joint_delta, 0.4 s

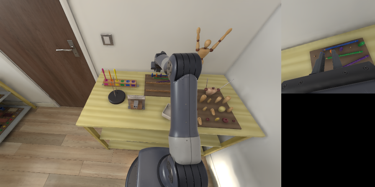R joints -7 53 58 -7 34 10, 759 72 107, 57 0 -82, 2 -100 1, 22. Torso joints 441. Base. Head 4 50. Camera 19 159 662, 64 4 -77, 7 -100 0

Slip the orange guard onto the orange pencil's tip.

R509545480507475495500 B500500500 E500499
